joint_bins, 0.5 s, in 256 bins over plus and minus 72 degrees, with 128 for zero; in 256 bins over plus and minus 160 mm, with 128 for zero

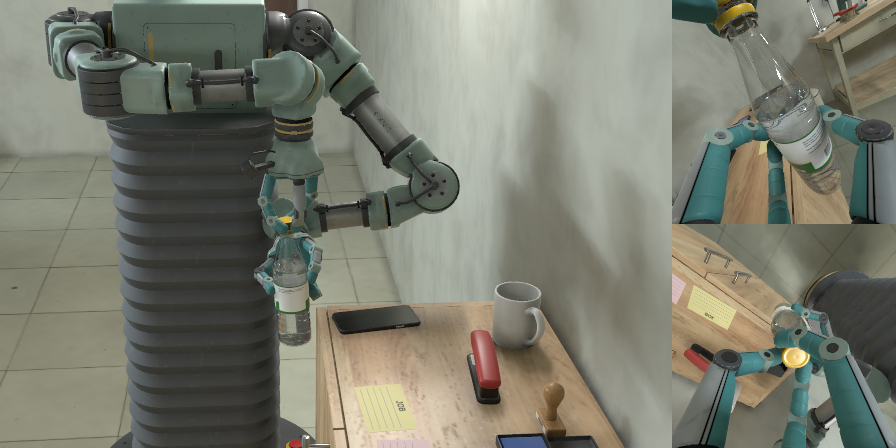R joints 90 -13 -87 76 -128 113 45, 425 179 235, 0 1 -100, -99 -14 0, 22, tips 0 -8 140, 21 -14 139, 5 23 138. L joints 32 43 -99 128 -19 -118 -132, 421 188 124, 99 5 -9, 5 -100 0, 41, tips 0 48 147, 12 -16 141, -7 -17 140. Torso joints 433. Camera 1843 121 815, -92 8 -38, 8 100 1

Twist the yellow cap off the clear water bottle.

128 128 128 127 128 129 131 55 130 128 132 122 137 133 123 117 132 127 127 130 128 129 126 128 47 128 128 128 128 128 128 126 128 129 128
